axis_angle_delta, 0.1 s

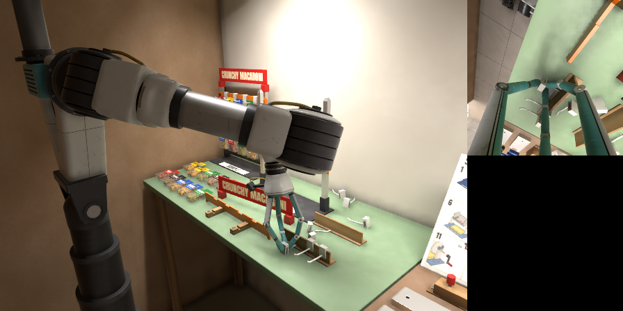R 429 -285 25, -9 -24 -97, 100 -4 -8, 8, tips 0 -18 201, 6 4 200, -6 4 200. Base. Camera -171 -850 572, 58 75 -32, 78 -63 -6

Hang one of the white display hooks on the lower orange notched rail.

position: 0.1 0.0 0.1; rotation: 0.34 -0.94 0.08 0.1; gripper: 0.0; thumb: 0.0 0.9 -0.2; index: -0.3 -0.6 -0.2; middle: 0.3 -0.5 -0.2
